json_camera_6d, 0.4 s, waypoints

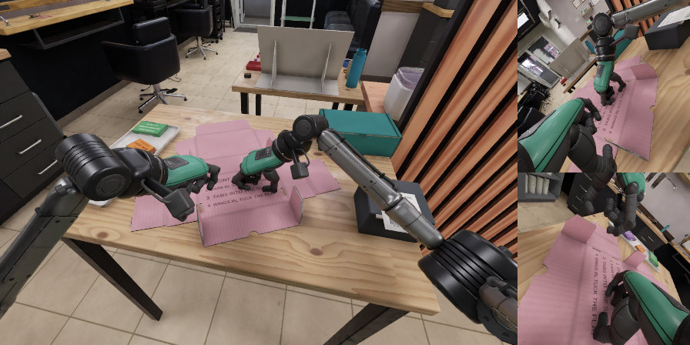R -7 49 580, -2 71 70, -99 -11 7, 17, tips 15 24 104, 17 68 105, 7 44 73, -9 41 64, -22 39 58. L -115 57 457, 3 66 75, -49 67 -56, 29, tips 16 -16 107, 16 -77 108, 6 -44 74, -9 -40 66, -21 -39 59. Base. Head -6 34. Camera 434, 2 -72 -69
{"right": {"position": [-0.007, 0.049, 0.580], "rotation": [-0.125, 0.695, -0.708, -0.992, -0.105, 0.072], "gripper": 0.017, "thumb": [0.015, 0.024, 0.104], "index": [0.017, 0.068, 0.105], "middle": [0.007, 0.044, 0.073], "ring": [-0.009, 0.041, 0.064], "little": [-0.022, 0.039, 0.058]}, "left": {"position": [-0.115, 0.057, 0.457], "rotation": [0.870, 0.355, -0.343, -0.493, 0.665, -0.561], "gripper": 0.029, "thumb": [0.016, -0.016, 0.107], "index": [0.016, -0.077, 0.108], "middle": [0.006, -0.044, 0.074], "ring": [-0.009, -0.040, 0.066], "little": [-0.021, -0.039, 0.059]}, "base": [0.000, 0.000, 0.000], "head": [-0.106, 0.593]}

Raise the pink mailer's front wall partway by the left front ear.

{"right": {"position": [-0.007, 0.060, 0.588], "rotation": [-0.122, 0.690, -0.714, -0.992, -0.099, 0.074], "gripper": 0.020, "thumb": [0.017, 0.024, 0.106], "index": [0.016, 0.071, 0.108], "middle": [0.007, 0.044, 0.072], "ring": [-0.010, 0.041, 0.065], "little": [-0.021, 0.039, 0.058]}, "left": {"position": [-0.116, 0.055, 0.458], "rotation": [0.869, 0.353, -0.345, -0.493, 0.662, -0.565], "gripper": 0.029, "thumb": [0.017, -0.016, 0.106], "index": [0.016, -0.078, 0.108], "middle": [0.006, -0.044, 0.074], "ring": [-0.010, -0.040, 0.066], "little": [-0.021, -0.039, 0.059]}, "base": [0.000, 0.000, 0.000], "head": [-0.099, 0.594]}
